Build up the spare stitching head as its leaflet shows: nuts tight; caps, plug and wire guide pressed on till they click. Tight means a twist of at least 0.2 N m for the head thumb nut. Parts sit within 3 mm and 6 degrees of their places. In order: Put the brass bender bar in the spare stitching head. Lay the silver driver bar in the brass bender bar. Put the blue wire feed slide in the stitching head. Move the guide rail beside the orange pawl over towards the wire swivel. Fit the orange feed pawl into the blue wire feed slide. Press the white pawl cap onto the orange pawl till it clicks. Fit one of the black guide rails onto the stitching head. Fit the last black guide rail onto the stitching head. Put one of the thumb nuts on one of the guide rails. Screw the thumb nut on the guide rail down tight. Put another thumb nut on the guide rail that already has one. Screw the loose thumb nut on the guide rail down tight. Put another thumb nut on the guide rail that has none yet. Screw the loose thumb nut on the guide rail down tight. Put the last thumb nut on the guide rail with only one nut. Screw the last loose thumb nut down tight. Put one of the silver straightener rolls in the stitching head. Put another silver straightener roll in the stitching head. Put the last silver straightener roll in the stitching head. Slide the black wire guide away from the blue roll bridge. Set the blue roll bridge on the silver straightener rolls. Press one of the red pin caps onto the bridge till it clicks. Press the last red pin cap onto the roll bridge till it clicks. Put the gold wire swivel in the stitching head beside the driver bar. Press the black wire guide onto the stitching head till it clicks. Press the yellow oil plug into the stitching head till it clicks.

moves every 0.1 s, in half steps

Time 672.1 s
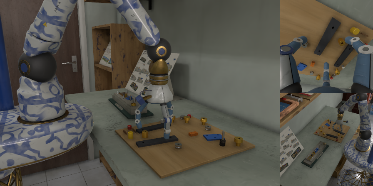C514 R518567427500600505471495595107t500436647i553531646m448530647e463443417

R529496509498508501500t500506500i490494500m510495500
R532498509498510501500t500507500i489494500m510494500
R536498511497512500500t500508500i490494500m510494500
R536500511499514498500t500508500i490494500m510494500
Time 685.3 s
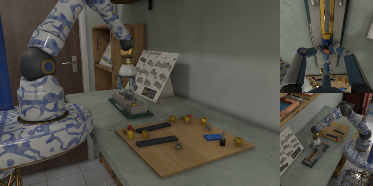C514 R488564527499600501599501485011t500485645i512506646m490505645e450449475

hold
Ri490495495m510496495
Rt500503499i490497496
Ri490498496
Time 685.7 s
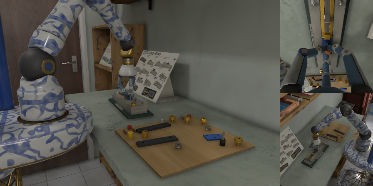C514 R488564527499600501599501485006t500489644i511504645m490504645e450449475

hold
Ri490499495m510498495
hold
hold
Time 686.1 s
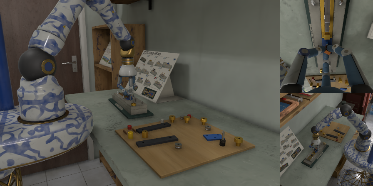C514 R488564527499600501599501485006t500489644i511504645m490504645e450449475

hold
R500490500i490499495
R499480498
R491468494493500500500
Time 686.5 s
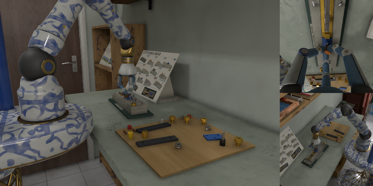C514 R487562527499600501599501485006t500489644i511505645m490504645e449449474

R478464491487500502500
R461484487478498504500i489499495m511498494
R447510479468500504500t500501499
R446528480464500505500
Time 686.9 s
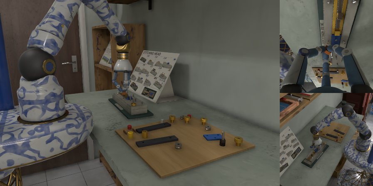C514 R480559523497599486599501485006t500489644i510505645m490504645e445449476

R448534484462500506500m510499495
R451536484462500506500
R453538483464500505500t500501500m511499495
R451540481466500505500
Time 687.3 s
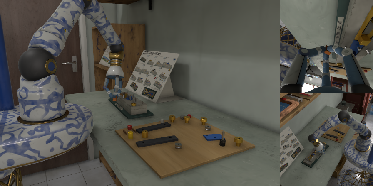C514 R469566519493591459599501485006t500489644i510505645m490504645e443457488

R453542483469500505500
R463538487476500505500m511499495
R476530491487500502500
R486520495494500502500
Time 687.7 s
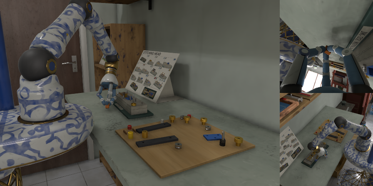C514 R461574516491583444599501485006t500489644i510505645m490504645e442465496

R496512498
R500506500
Rt499500500
hold
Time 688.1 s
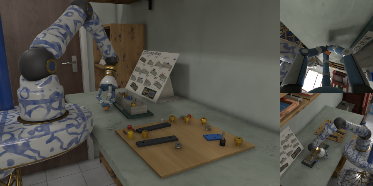C514 R460576515490582444599501485006t500489644i510505645m490504645e442467497

Ri489499495
R500500500m511500495
R500502500
R500504500
R500506500t500503499i491496496m508496496
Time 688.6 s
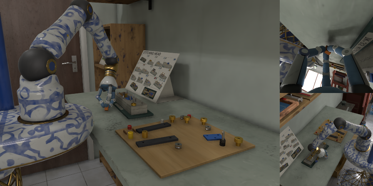C514 R460576515490582444599501485006t500489644i510505645m490504645e442467497

hold
R500502500t500499500i496498498m504499498
Rt500493501i503504500m496504500
Rt500489502i509507501m491508502
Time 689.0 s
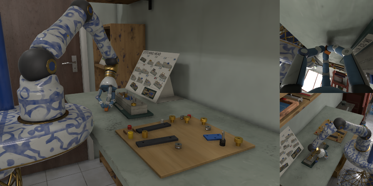C514 R460577516490582444599501485011t500486645i512506645m488505645e442468497

Rt500490502i509507501m490508502
Ri508505501
Ri503502501
Rt500499500m499501500
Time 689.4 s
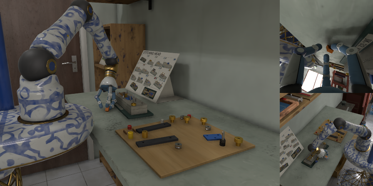C514 R460577516490582444599501485030t500478647i520512647m480512647e442467497

Rt500497500i502501500m498501500
R502498506t500497500
R502494513t500497500i502501500m498501500
R503490518i501501500
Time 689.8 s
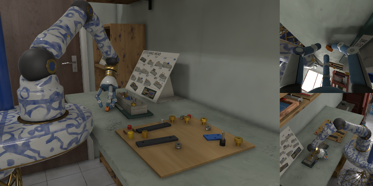C514 R460576517490582444599501485035t500474647i522512647m478513647e442468497

R503486518503502498500
R503476508517514493500
R502468496530526487500t500502500i498499500m502499500
R503472488532530486500t500503499i496497498m505497498
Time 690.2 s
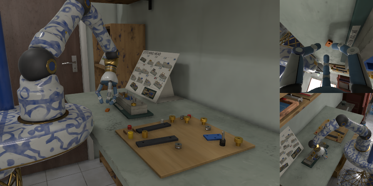C514 R461571519490590458596498473034t500475647i522512647m478513647e441461492

R502482486530528487500t500502500i498499500m502499500
R500492487529526489500t500502499i497498499m503498499
R500494483529524489500t500505499i494497498m506497498
R500498483529526489500t500500501i501501500m499501500
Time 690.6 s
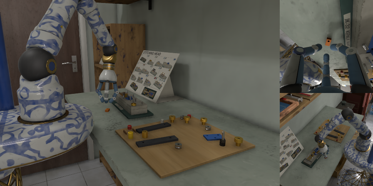C514 R461570516492598479589497454024t500479646i517510645m483510645e439450481

R501502484529526486500t500499501i502501501m498501501
R499504486528526487500
R498504487526524488500i502501501m498501501
R500504490517514493500
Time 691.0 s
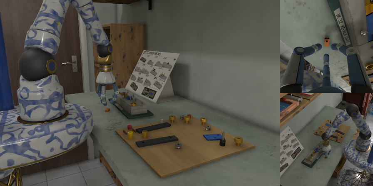C514 R462571514499600499579500439030t500477647i520511646m480511647e436443472

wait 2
R500500500500500500500
R500498500
R500500500
R501514502500502500500
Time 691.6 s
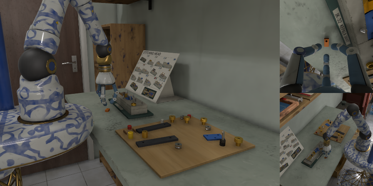C514 R462571514500600501578500438030t500477647i520512646m480512647e435443471

R502526503
R502530503500502500500
R500530500
R499524498
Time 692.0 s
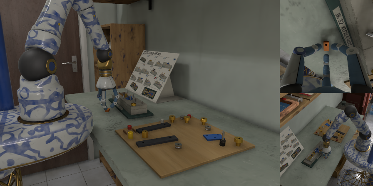C514 R462577514500600500578500437030t500477647i520512646m480512647e437446475

R500518500t500503500i498499500m502499500
R500510500t500505500i496498500m504497500
R500506500t500505500
Rt500505500i496498500m504497500
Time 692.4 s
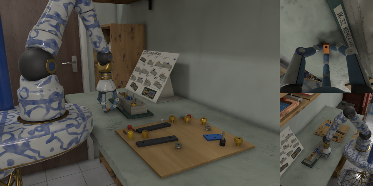C514 R462580514500600501577500437023t500481647i518510646m483510647e438447477

Rt500505500i496498500m504498500
Rt500505500i496498500m504498500
Rt500501500i498499500m501500500
Rt500504498i495497497m505497497
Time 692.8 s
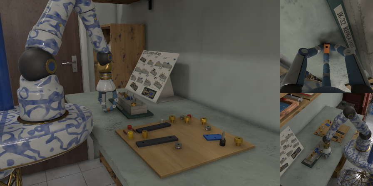C514 R462580514500600501578500437018t500484647i515509647m485509647e438447477

Rt500508495i490494494m510494494
Rt500511494i486491492m514492492
Ri488492493
Rt500507497i493493496m506497497
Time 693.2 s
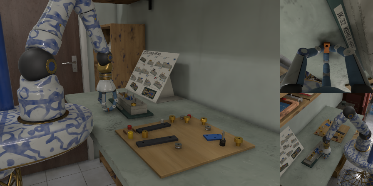C514 R462580514500600501578500437012t500486646i513509646m489506645e438447477

Rm504498498
R500498500i494492496
R500490500
R501480502
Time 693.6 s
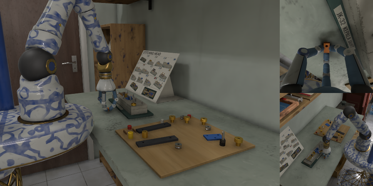C514 R462579514500600501578500437013t500485646i513509646m489507645e438447477

R508462504500496500500
R519446509497488500500
R539436519497474500500t500508496i493491495m505497498
R560430530496460498500i492491495
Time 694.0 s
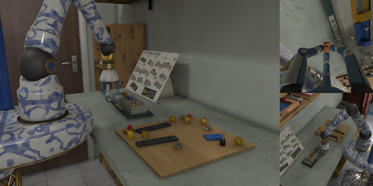C514 R468567517500600500586500448013t500485646i514509646m489507645e437443472

R575432537494452499500t500510496i491490494m507496497
R578440539494452499500t500511495i490489493m508495496
R577458540494456499500
R569480536496464498500m507495496
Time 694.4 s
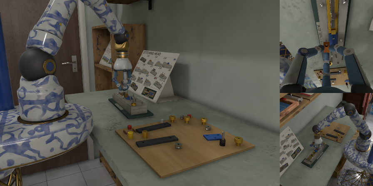C514 R484556526501600496598498480012t500485646i514508646m490506645e443445472

R542506524497478500500
R516522508499490498500
R501522502
R498514501502498499500
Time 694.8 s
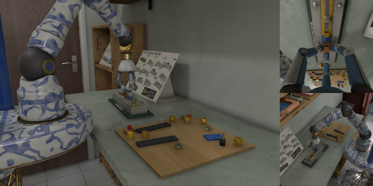C514 R488559528502600495599497487012t500485646i514508646m490506645e447449476

R500508500i490488493m506496497
R499502498
hold
hold
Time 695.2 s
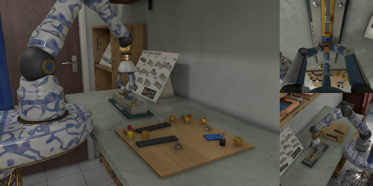C514 R487560528502600495599497487012t500485646i514508646m490506645e447449476

R502506499506502505500
R503510498510506510500
R502510496509506508500t501511494m505496497
R500506497506502505500
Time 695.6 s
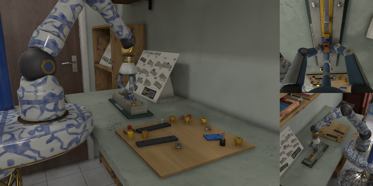C514 R488562527497600501599503484012t500485646i514508646m490506645e450449475

hold
R502500499501500502500
Rt501511494i489488492m504496497
hold
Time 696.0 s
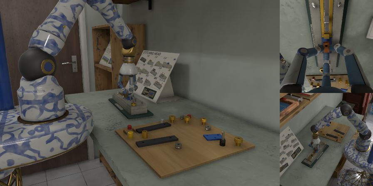C514 R488562527496600502599504484013t500485646i514508646m489506645e450449474

hold
Rm504497498
R500502500
hold
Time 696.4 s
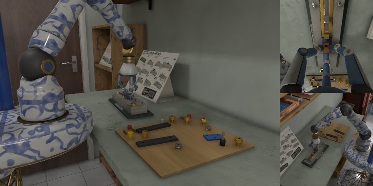C514 R488563527496600502599504484013t500485646i514508645m489506645e451449474

hold
hold
Rt501511495i490488493m503497499
R500500500
R500502500
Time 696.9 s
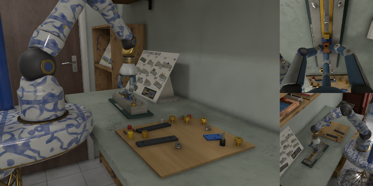C514 R488563527496600502599504484013t500485646i514507646m489506646e451449474

hold
R500502500t501512494i489488492m503497498
R500504500
hold
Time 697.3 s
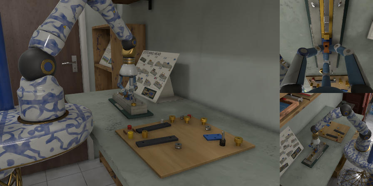C514 R488563527496600502599504484013t500485646i514507645m489506645e451450475

R500502500t501512494i490488493
hold
hold
R500498500
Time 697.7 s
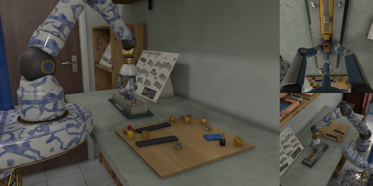C514 R488563527496600502599504484013t500485646i514507645m489506645e451450475

R500496500
R500494500493500498500
R501494502485500493500
R500496503482500493500
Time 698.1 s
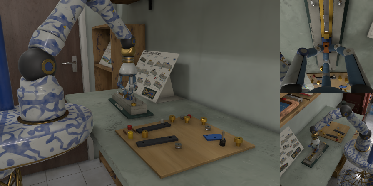C514 R488562528499600495599501484013t500485646i514507645m489506645e449450476

R498498501486500495500
R500498500493500498500
hold
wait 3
R500500500
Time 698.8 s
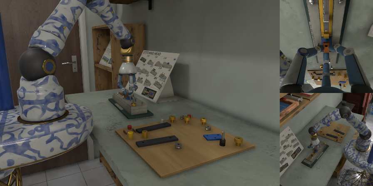C514 R488562527500600491599498484013t500485646i514507645m489506645e448452479

R500502500
hold
R500502500
R500502500
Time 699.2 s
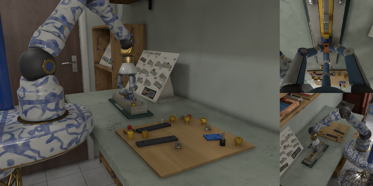C514 R488563528500600491599498484013t500485646i514507645m489506645e448452479

R500504500
hold
R500504500
hold
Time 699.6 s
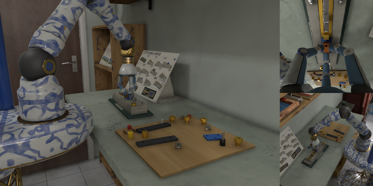C514 R488564528500600491599498484013t500485646i514507645m489506645e449452480

R500502500
hold
hold
R500502500t501506497i495494497m501498499
Rt500499500i499500500m501500500
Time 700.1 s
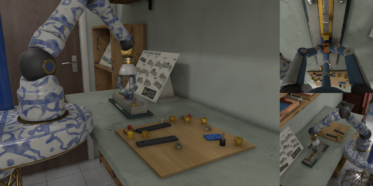C514 R488564527500600491599498484013t500484646i514508646m488506645e449452480

Ri501500500m499500500
R500496500t500499500i502500500m498501500
Rt500498500i502500500
Rt500498500i502501500m497502500
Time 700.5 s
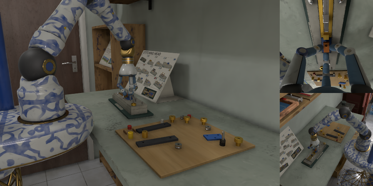C514 R488564528500600491599498484018t500482646i516509646m487507645e449452480

Rt500498499i502501499
Rt500498500i501501500m496502501
Rt500498500i502501500m496503501
R500496500t500497501i503502501m495504501
R500494500t500497501m495504501
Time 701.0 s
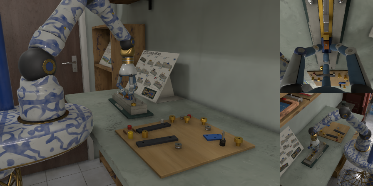C514 R488564528500600491599498484025t500479646i518510646m483509646e449452480

hold
hold
Rt500499500
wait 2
R499490498
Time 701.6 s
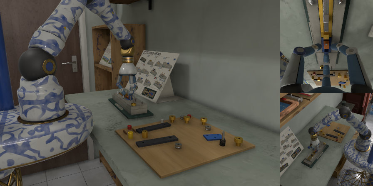C514 R488563528500600491599498484030t500477647i520511646m479512647e448452479

R499482498
R500480500
R501484502
hold
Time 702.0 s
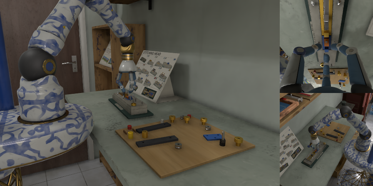C514 R488559528500600491599498484031t500477647i520511646m479512647e448451478

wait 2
Rt500497501i503502501m498501501
Rt500483504i515509504m486508504
Rt500463505i533519505m468519505
Rt500453501i541524501m456525500
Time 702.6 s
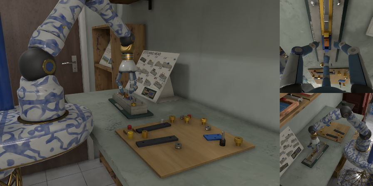C514 R488559528500600491599498484061t500460651i533519651m467519651e448451478

Rt500459496i538522496m462522496
Rt500475494
Rt500487496
hold
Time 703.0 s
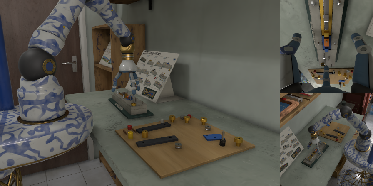C514 R488559528500600491599498484142t500419647i569540647m430540648e448451478

hold
hold
R502492499t500512500i495497500m504498499
R500484497t500514500i491494500m509495499
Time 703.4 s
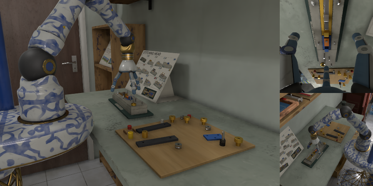C514 R488559528500600491599499484142t500419647i569540647m430540647e448450478

R504478492500502500500i490494500m509495500
R508478487500504500500t500508500i491495500m509494500
R515484474502512499500t500506500i491495500m510494500
R523492461500518497500t500506500i491495500m510494500
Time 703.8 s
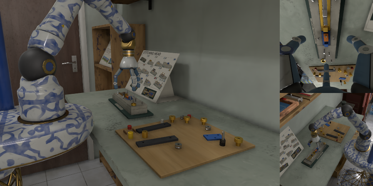C514 R490555525500600492598498480117t500433647i557533647m442533647e447448475

R527500453500524497500t500505500i491495500m510495500
R530502453502526499500t500506500i491495500m510494500
R527506453502530499500t500507500i490495500m510494500
R529508451502532499500t500508500i490495500m510494500
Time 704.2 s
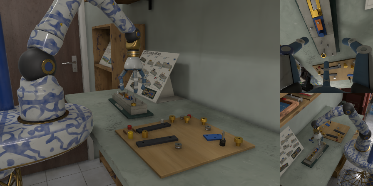C514 R496555515500600492592497462094t500441647i547527647m454526647e448446471

R530508453503534498500t500508500i490494498m510494496
R529508451503534498500t500508500i490494494m510494493
R527508453502536499500t500508500i490494490m510494489
R529508451500538497500t500509499i489494488m511494489
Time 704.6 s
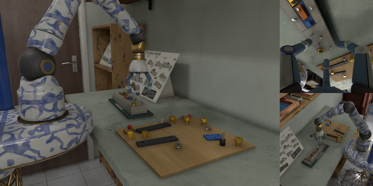C514 R502557504500600494579497439068t500451647i534520642m467519640e450445468

R530510453500538497500t500511493i490494491m510495492
R529508451502538499500t500512490i491495495m509495496
R529508451503538498500t500512488i492495498m508495499
R529508451503538498500t500511492m505497500
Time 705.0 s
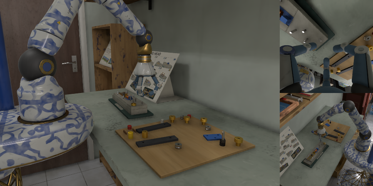C514 R508559494500600496559497419041t500465637i523513633m478513633e452445465

R527508453502538499500t500509495i495497500m504497500
R530508453502538499500t500506498i496497500m504498500
R530510453502538499500t500505499i496498500m504498500
R529510451502536499500t500504500
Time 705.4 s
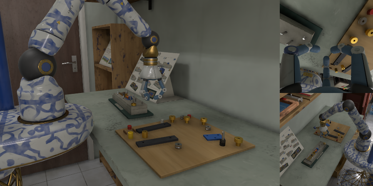C514 R515561484500600498534498406027t500474632i517510633m483510633e455446464

R527510453502534499500t500506500
R527512453503532500500t500505500
R527516455503530500500t500505500
R526520458502528499500t500502499i496497498m504498498
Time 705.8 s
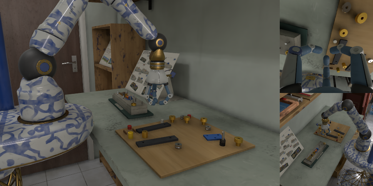C514 R520564474499600500510500401021t500480633i516509633m485509633e460447462

R522522466500524500500t500501500i500499500m500500499
R517524475500518500500t500501500m499500500
R509524486502512499500i502501501m498501501
R502522493502510499500
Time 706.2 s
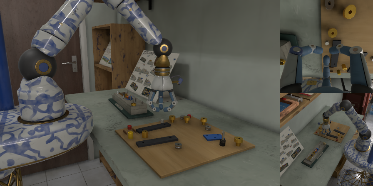C514 R524569468499600500496500400019t500482632i515508632m485509632e464450462

R500518497
R500514500500504500500
R500510500
R500508500
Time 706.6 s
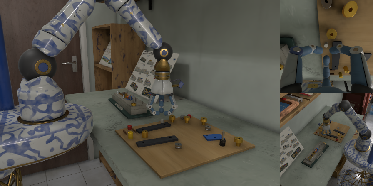C514 R524572468499600500492500400019t500482632i516509633m485509633e466452463

R500506500
R500504500
hold
hold
